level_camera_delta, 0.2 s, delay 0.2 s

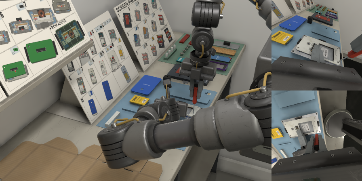R 232 717 1277, 0 100 0, 92 0 -38, 14. L 165 789 1316, 21 42 88, 97 0 -23, 0. Base. Camera 823, 2 49 87, 100 -4 0

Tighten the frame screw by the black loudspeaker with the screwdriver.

R499499500500400500486 L499506499498500500501
